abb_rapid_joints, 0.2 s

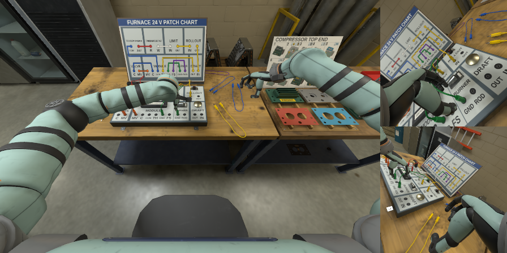R joints 60 70 -46 93 112 -65 30, 558 -242 212, -11 29 -95, 91 41 2, 36, tips 12 6 95, 13 73 95, 5 36 63. L joints 74 37 -67 90 67 -89 98, 578 68 118, 0 0 -100, -100 0 0, 37, tips 12 -15 104, 20 -64 105, 5 -64 105. Torso joints 273. Base. Head 0 49. Camera 120 -1 571, 58 0 -81, 0 -100 0
T_ROB_R: MoveAbsJ [60.5,69.6,-46.0,92.7,111.7,-65.0,30.3], vmax, fine, tool0;
T_ROB_R: g_MoveTo 36.1;
T_ROB_R: Set_thumb [12.5,5.7,94.5];
T_ROB_R: Set_index [12.8,72.6,95.3];
T_ROB_R: Set_middle [5.4,36.3,62.5];
T_ROB_L: MoveAbsJ [73.6,37.0,-67.3,90.4,67.4,-89.2,97.9], vmax, fine, tool0;
T_ROB_L: g_MoveTo 36.5;
T_ROB_L: Set_thumb [12.3,-14.6,104.2];
T_ROB_L: Set_index [20.0,-63.5,105.3];
T_ROB_L: Set_middle [5.0,-64.0,104.8];
Set_torso [273.3];
Set_base [0.0,0.0,0.0];
Set_head [0.0,48.8];

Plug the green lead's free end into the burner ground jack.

T_ROB_R: MoveAbsJ [60.9,68.2,-45.6,89.4,113.0,-67.6,22.7], vmax, fine, tool0;
T_ROB_R: Set_thumb [12.6,6.0,94.4];
T_ROB_R: Set_index [12.8,72.7,95.3];
T_ROB_R: Set_middle [5.4,36.3,62.2];
T_ROB_L: MoveAbsJ [75.0,40.7,-64.9,95.4,71.1,-91.9,99.5], vmax, fine, tool0;
T_ROB_L: Set_thumb [12.4,-14.7,104.2];
T_ROB_L: Set_index [19.5,-63.8,104.7];
T_ROB_L: Set_middle [5.0,-63.9,104.7];
Set_head [0.1,48.7];
